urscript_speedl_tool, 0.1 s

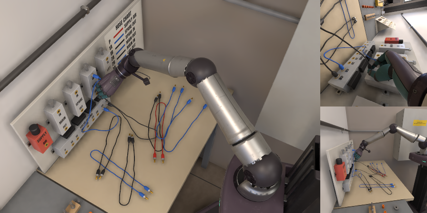R -256 1083 871, -64 72 26, -38 0 -93, 0, tips 23 40 123, 15 60 126, 7 45 62, -10 44 56, -22 42 51. Base. Camera 1280, 0 80 59, 100 0 0

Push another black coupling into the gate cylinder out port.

speedl(in_tool([0.000, -0.004, 0.005, -0.03, 0.02, -0.06]), a=5)
rq_move(255)
set_thumb([0.000, 0.000, 0.000])
set_index([0.000, 0.000, 0.000])
set_middle([0.000, 0.000, 0.000])
set_ring([0.000, 0.000, 0.000])
set_little([0.000, 0.000, 0.000])
set_base([0.000, 0.000, 0.00])
